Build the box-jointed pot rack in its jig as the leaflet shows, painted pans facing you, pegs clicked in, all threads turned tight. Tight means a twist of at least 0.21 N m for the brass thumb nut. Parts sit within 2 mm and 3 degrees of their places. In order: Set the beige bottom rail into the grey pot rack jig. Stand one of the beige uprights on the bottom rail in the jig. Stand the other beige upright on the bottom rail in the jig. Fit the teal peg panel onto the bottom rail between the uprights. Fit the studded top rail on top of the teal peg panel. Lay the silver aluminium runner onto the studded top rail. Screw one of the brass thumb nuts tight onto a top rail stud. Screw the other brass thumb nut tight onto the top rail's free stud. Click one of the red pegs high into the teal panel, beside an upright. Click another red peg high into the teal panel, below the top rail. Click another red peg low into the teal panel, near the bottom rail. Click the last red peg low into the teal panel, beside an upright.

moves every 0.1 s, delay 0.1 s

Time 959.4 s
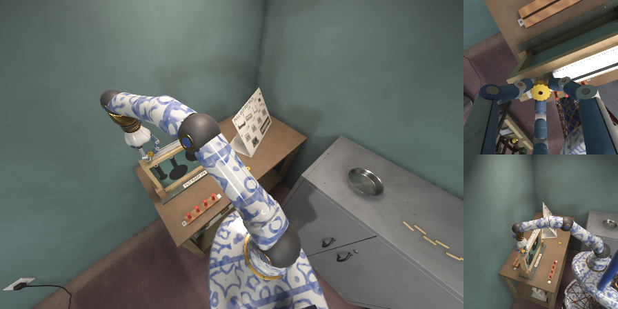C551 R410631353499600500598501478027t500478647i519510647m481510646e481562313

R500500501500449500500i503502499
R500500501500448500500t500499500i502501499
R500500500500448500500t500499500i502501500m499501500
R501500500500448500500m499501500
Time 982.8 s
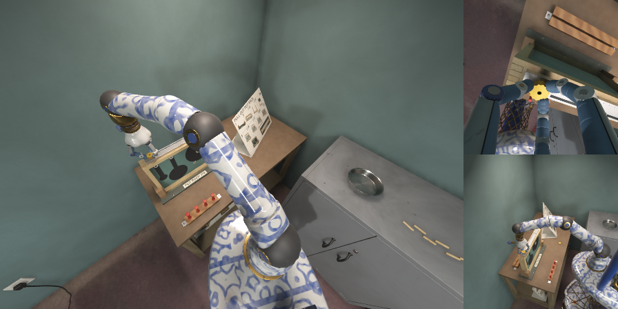C551 R410631353500600500583500555021t500480646i514509645m486513646e483563316

R500499499500509500500
R500499499500509500500
R500499499500509500500t501525486i474489484m520468478
R499499499500506500500
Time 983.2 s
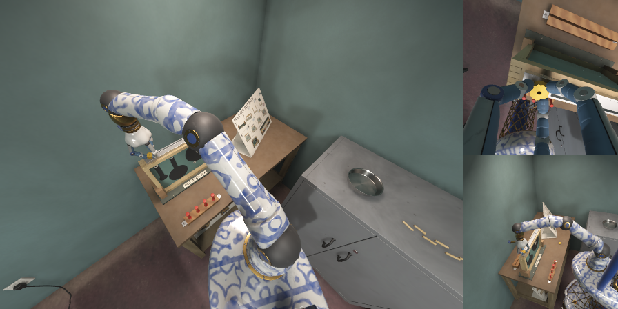C551 R410631353500600500588500548021t500480646i514510645m486513646e483563316

hold
Rt501526486i474490484m519467478
hold
hold
R500499499500499500500
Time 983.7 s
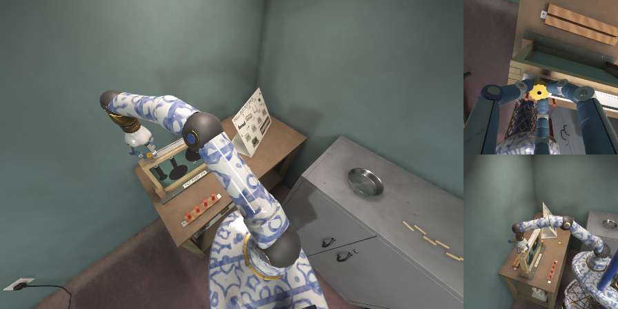C551 R410631353500600500590500544022t500480646i514510645m486513646e483563316

R500499499500496500500t501520490i481492489m517474483
Rt500507497i493497497m507492496
Rt500499500i501500500m500501500
Rt500499500i501501500m499501500
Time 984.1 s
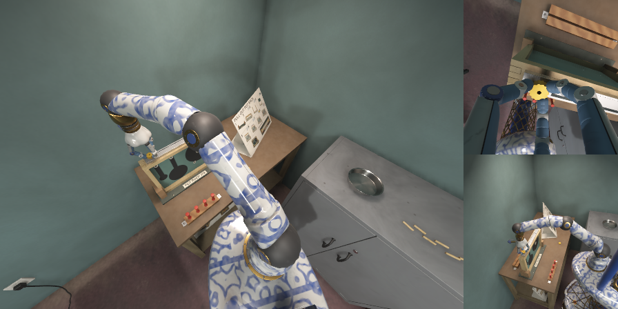C551 R410631353500600500588500547022t500479646i514510646m485513646e483563316

R500499499t500499500i501501500m498500500
Rt500498500m498500500
Rt500495500i505503500m495500500
Rt500496500i506503500m493500500
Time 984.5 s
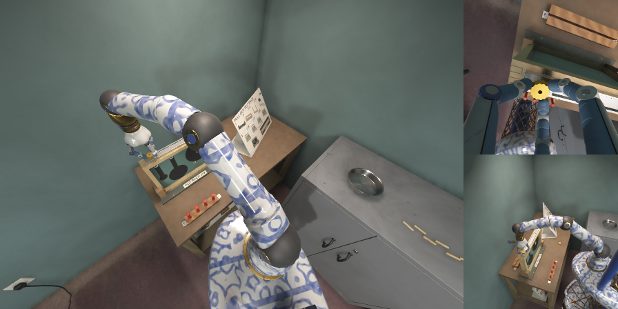C551 R410630353500600500588500547029t500476647i517511646m483515646e483563316

R500500500i506502500m495499500
Ri503501500
Ri501500500
hold
Rm499500500
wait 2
R503487500e504498501
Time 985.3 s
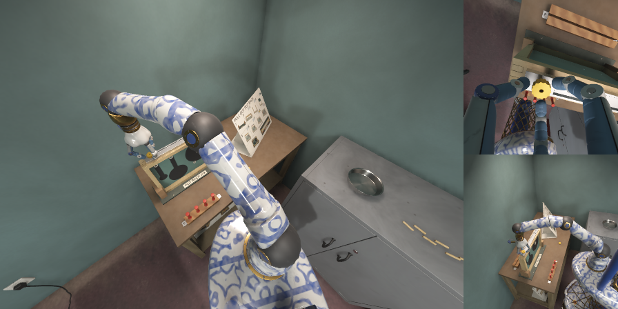C551 R410630353500600500588500547038t500473647i523514646m477514646e483563316

R509476501
R525476503499500501500
R540482505499499501500
R549487507499499501500
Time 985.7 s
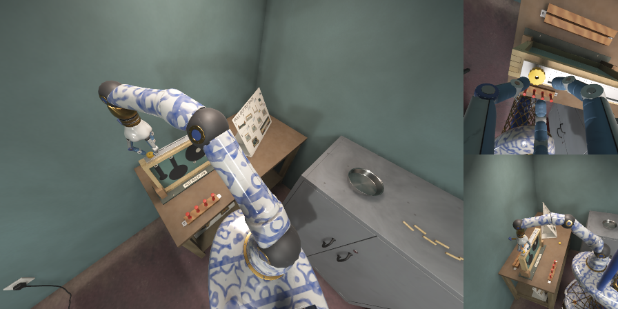C551 R415623354499600500588501547038t500473647i523514646m477514646e489558316

R550491508
R550499508499499500500
R550507509499499500500
R547516510e529489496
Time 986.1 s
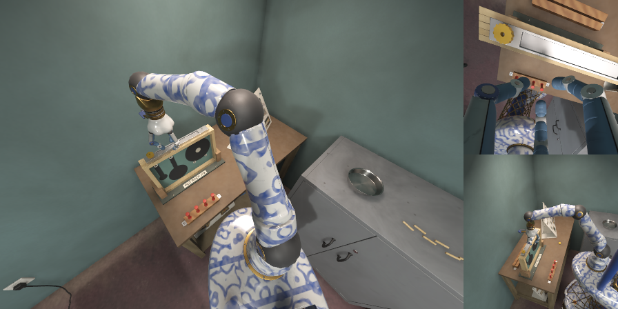C551 R437619357497600499587503548038t500473647i523514646m477514646e505546312

R543525511
R540531512
R537533511500499499500
R536534511
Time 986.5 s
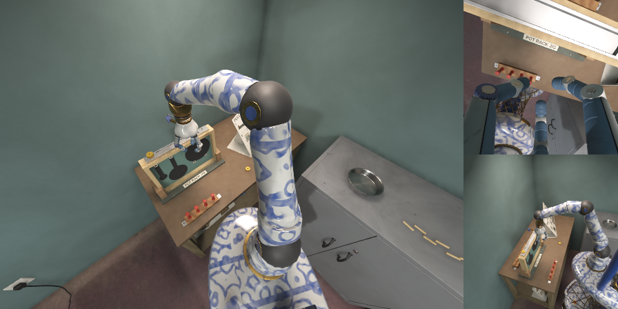C551 R456630362497600499587503549038t500473647i523514646m477514646e516543310

R537534511
R537534511
R537534511501500499500
R536534511e514508513
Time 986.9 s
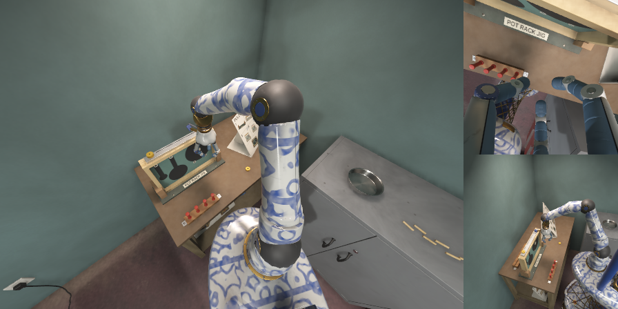C551 R473645367498600499587503549038t500473647i523514646m477514646e522544313

R536534511
R537534511
R537534511500499499500
R537534511
